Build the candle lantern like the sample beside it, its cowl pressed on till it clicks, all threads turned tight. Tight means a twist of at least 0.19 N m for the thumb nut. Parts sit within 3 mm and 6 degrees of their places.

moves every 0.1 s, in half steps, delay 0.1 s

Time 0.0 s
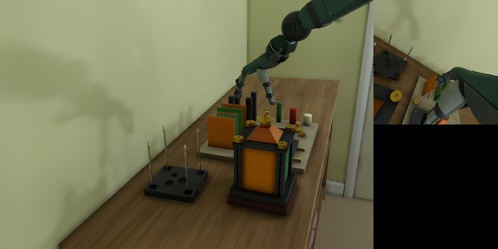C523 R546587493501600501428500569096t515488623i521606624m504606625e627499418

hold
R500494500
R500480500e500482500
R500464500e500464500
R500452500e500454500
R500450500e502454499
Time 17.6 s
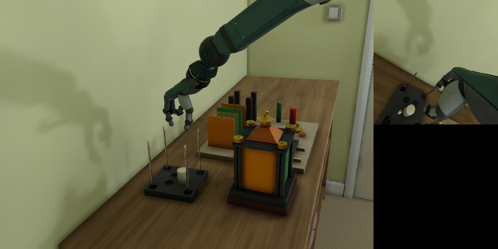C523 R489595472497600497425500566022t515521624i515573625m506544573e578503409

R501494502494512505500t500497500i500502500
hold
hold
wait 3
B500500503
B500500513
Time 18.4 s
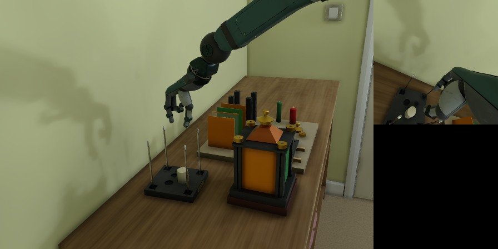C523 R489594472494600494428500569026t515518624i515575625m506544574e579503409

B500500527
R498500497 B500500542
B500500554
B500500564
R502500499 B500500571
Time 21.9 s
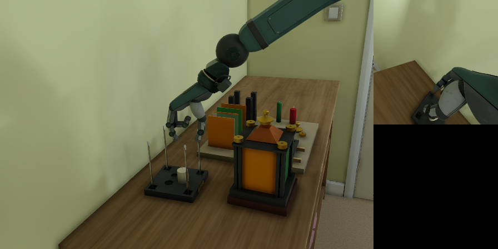C523 R495594449498600492403500524026t515518624i515575625m506544574e603503441

B500500454
R501500502 B500500447
R501500502 B500500440
B500500433
B500500427
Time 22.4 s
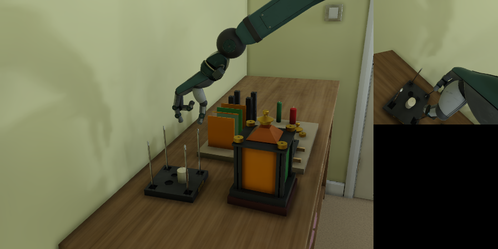C523 R499594483497600492409500542026t515518624i515575625m506544574e604503455

R500500500 B500500423
B500500420
R501498502 B500500418
B500500416
B500500416
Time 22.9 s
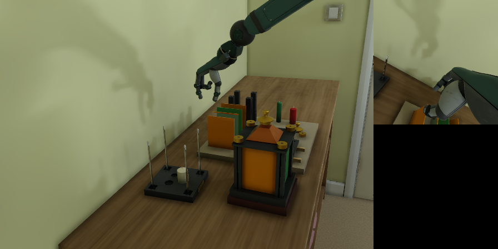C523 R518594532495600494425500566026t515518624i515575625m506544574e610503476

R500500500 B500500417
B500500419
B500500422
B500500427
B500500432
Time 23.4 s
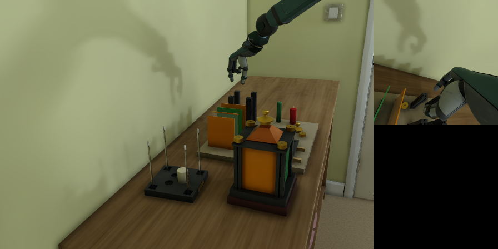C523 R550594575493600496447500585026t515518624i515575625m506544574e622503493

B500500438
R500500500 B500500446
B500500454
R499500498 B500500462
B500500470
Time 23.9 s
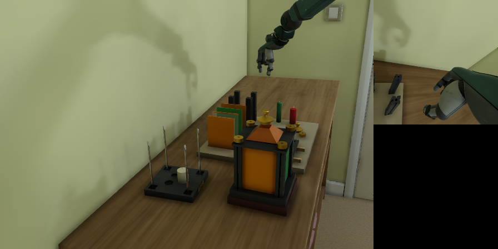C523 R579594597492600497466500594026t515518624i515575625m506544574e632503503

B500500480
R500500500 B500500490
R499500498
hold
hold
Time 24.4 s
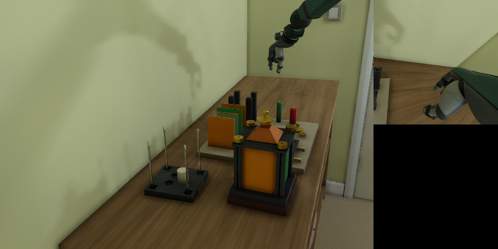C523 R587594602492600497471500596026t515518624i515575625m506544574e635503504

hold
R505502481
R514508459
R521524436
R528542421
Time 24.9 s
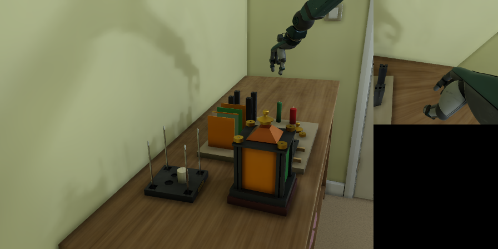C523 R589597594492600498470500596026t515518624i515575625m506544574e636498500

R530554414
R530556411500498500500
R530554414
R526552422
R517548447
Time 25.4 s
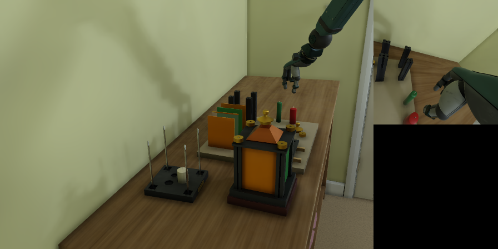C523 R597611572491600498469499595026t515518624i515575625m506544574e638492494

R508542471
R504526489
R502510496
R500500500
hold
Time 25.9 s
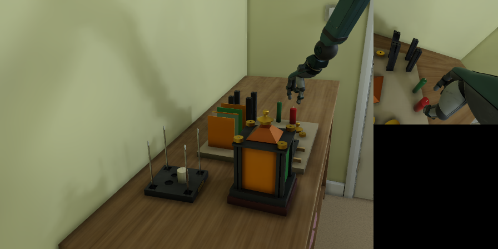C523 R599616568492600498469500595026t515518624i515575625m506544574e637493496

hold
R500500500
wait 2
R500518500
R500534500
R500540500
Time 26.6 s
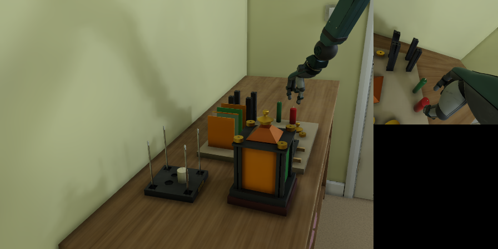C523 R599619568492600497469500595026t515518624i515575625m506544574e636495498

R500534500
R500530500
R500526500500500500500
R500518500
hold
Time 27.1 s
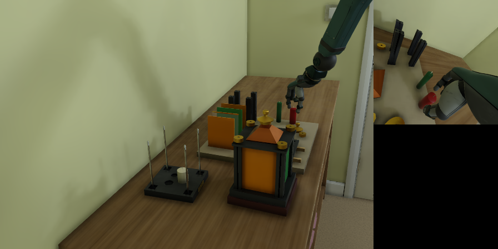C523 R599627568492600497469500595026t515518624i515575625m506544574e634500502

hold
Rt500506500i500495500
Rt500512500i500489500
Ri500488500
Rt500510500i500489500
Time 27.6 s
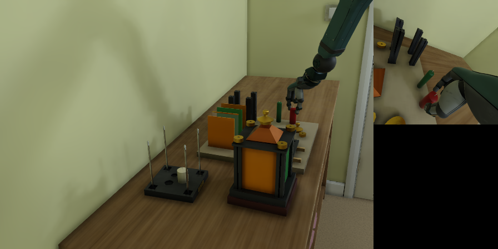C523 R599627568492600497469500595013t515527624i515566625m506544574e634500502

Rt500501500i500497500m500500499
Rt500504499i501495498m500500498
Rt501508497i502491496m500500497
Rm500500497
Rt501511498i501491498m500500497
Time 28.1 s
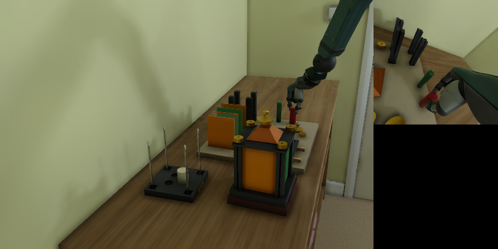C523 R599627568492600497469500595010t515528624i516563624m506544572e634500502

Rt501511498m500500497
Rm500500497
Ri501490497m500500497
hold
R500496500t501509497m500500497
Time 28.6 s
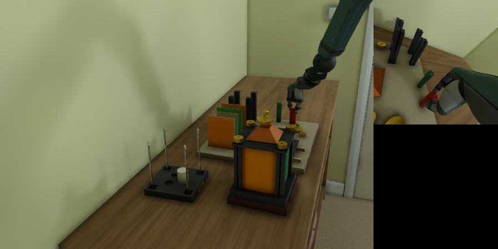C523 R599627568492600497469500595010t515529624i515564625m507544567e634500502

R499472498
R495446496500498500500
R487426490500496500500m500500497
R477420480500494500500
R458426464500490500500
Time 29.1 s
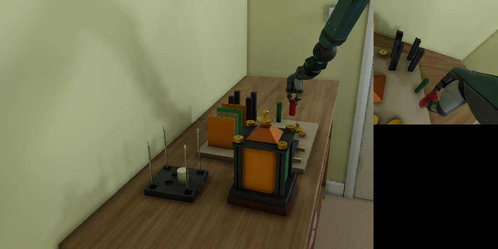C523 R596614566492600497467500594010t515529624i515563625m507544563e637492493

R441438452500484500500
R425456441500480500500
R417472435499478498500
R412480431498478501500
R411482430498478501500
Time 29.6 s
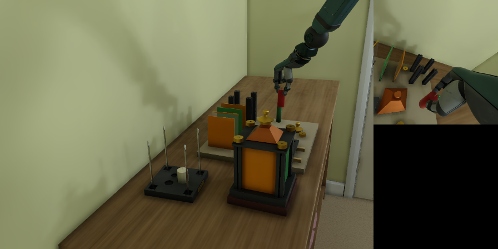C523 R578603551493600496451500587010t515529624i515563625m507544563e634485482

R411482430500478500500
R411482430500476500500
R410484428500476500500
R410484428498478501500
R411484427498478501500
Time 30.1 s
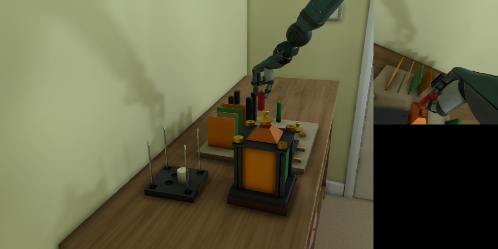C523 R556598533494600494434500575010t515529624i515563625m507544563e627484474

R413482428500478500500
R413482428500478500500
R413482428498480501500
R413482428498480501500
R413482428500480500500
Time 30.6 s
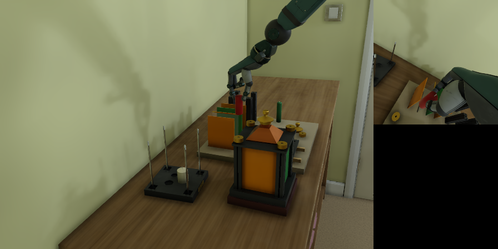C523 R533593515495600493421501561010t515529624i515563625m507544563e620486468

R413484428501480502500
R413484428500482503500
R414482427498482501500
R414482427500482500500
R414482427500484500500
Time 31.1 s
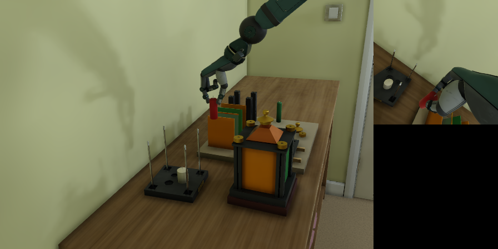C523 R511589497497600492411501547010t515529624i515563625m507544563e610491463

R414482427498484501500
R414482427500484503500
R415484429500484503500
R417492430500486500500
R419506433500488500500
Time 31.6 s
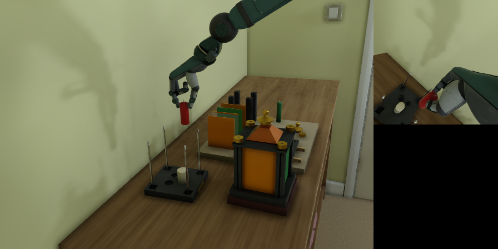C523 R489585479498600492406501534010t515529624i515563625m507544563e599500458

R433534445500490503500
R455558461500494503500
R477562480
R491552492
R499530498
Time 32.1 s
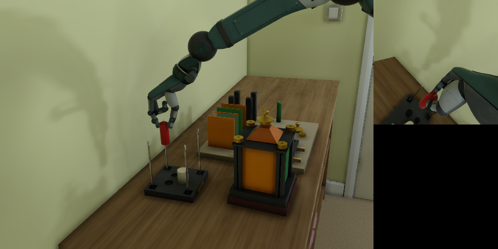C523 R479597470498600491404500529010t515529624i515563625m507544563e589512456

R502510499
R502500499500498500500
R500498500
R500498500500500500500
hold
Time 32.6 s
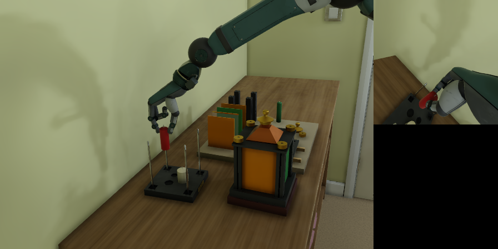C523 R479599470498600492404500528010t515529624i515563625m507544563e589512456

hold
R500500500
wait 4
R501500502
hold
hold
hold
R500518503499500498500
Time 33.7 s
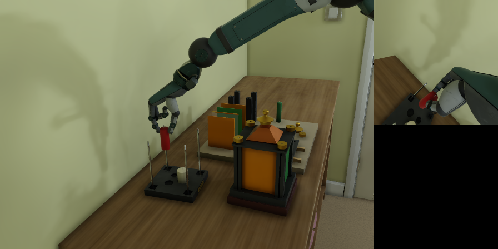C523 R479599470498600492404500528010t515529624i515563625m507544563e589512456

R499540506499502496500
R499564506
R500574503
R500580500
R500578500
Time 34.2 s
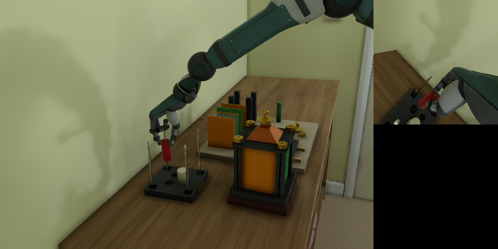C523 R479613471500600491404502529010t515529624i515563625m507544563e585521457

R500566500
R500550500
R500526500
hold
hold
